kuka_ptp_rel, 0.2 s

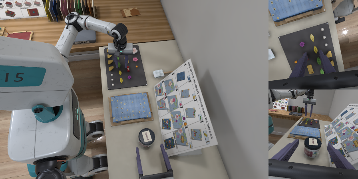R joints 81 77 -88 101 -20 61 -87, 439 -187 95, 7 95 -30, 100 -8 0, 105. L joints 112 66 -92 111 -75 103 -54, 398 317 89, 0 0 -100, -98 19 0, 43. Torso joints 205. Base. Camera 312 -303 898, 14 48 -87, 98 -22 3

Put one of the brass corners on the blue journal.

R: PTP_REL {A1 -0.17, A2 -0.18, A3 -0.03, A4 -0.37, A5 0.13, A6 0.12, A7 -0.24}
L: PTP_REL {A1 -0.02, A2 -0.14, A3 -0.01, A4 0.00, A5 0.01, A6 0.04, A7 0.12}
SET_base({forward -8.9, left 0.1, turn_left 4.47})
